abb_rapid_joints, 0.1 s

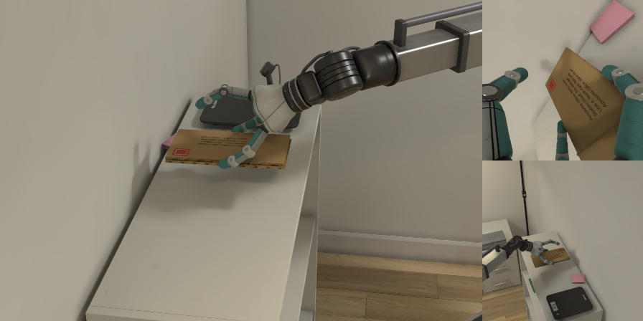R joints 7 123 123 -46 -47 -123, 882 -232 122, 61 -61 -51, -36 36 -86, 122, tips 0 -65 147, 62 35 145, -62 35 145. Torso joints 817. Camera 1596 877 842, -48 -71 -51, -82 57 -2
MoveAbsJ [6.9,123.5,123.5,-46.1,-47.2,-122.9], vmax, fine, tool0;
g_MoveTo 122.1;
Set_thumb [0.0,-64.6,146.9];
Set_index [62.0,34.8,145.4];
Set_middle [-62.5,34.7,145.2];
Set_torso [817.4];

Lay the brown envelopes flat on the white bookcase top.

MoveAbsJ [7.4,120.6,120.6,-46.5,-46.6,-122.9], vmax, fine, tool0;
g_MoveTo 106.8;
Set_index [38.5,28.4,147.3];
Set_middle [-38.9,28.3,147.2];
Set_torso [816.1];
